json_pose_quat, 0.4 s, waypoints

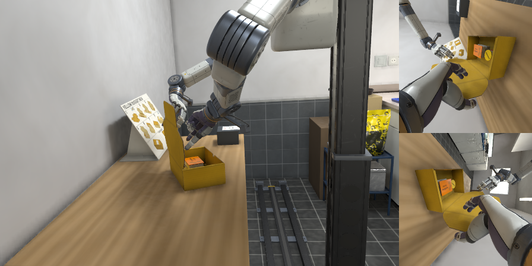R 559 -126 985, 43 55 -72, -79 62 0, 68, tips 15 5 124, 24 88 126, 6 88 125, -10 40 66, -21 39 59. L 399 148 985, 70 10 -71, -14 99 0, 68, tips 15 -5 124, 24 -88 125, 6 -88 125, -10 -41 66, -21 -39 60. Base. Camera 109 1154 1275, 24 -94 -24, -97 -23 -7
{"right": {"position": [0.559, -0.126, 0.985], "rotation": [0.337, -0.404, 0.834, 0.166], "gripper": 0.068, "thumb": [0.015, 0.005, 0.124], "index": [0.024, 0.088, 0.126], "middle": [0.006, 0.088, 0.125], "ring": [-0.010, 0.040, 0.066], "little": [-0.021, 0.039, 0.059]}, "left": {"position": [0.399, 0.148, 0.985], "rotation": [0.382, -0.067, 0.921, 0.025], "gripper": 0.068, "thumb": [0.015, -0.005, 0.124], "index": [0.024, -0.088, 0.125], "middle": [0.006, -0.088, 0.125], "ring": [-0.010, -0.041, 0.066], "little": [-0.021, -0.039, 0.060]}, "base": [0.000, 0.000, 0.000]}

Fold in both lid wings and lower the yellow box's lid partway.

{"right": {"position": [0.575, -0.117, 0.985], "rotation": [0.341, -0.407, 0.830, 0.168]}, "left": {"position": [0.416, 0.158, 0.985], "rotation": [0.381, -0.065, 0.922, 0.025], "index": [0.024, -0.087, 0.125], "middle": [0.006, -0.087, 0.125]}}
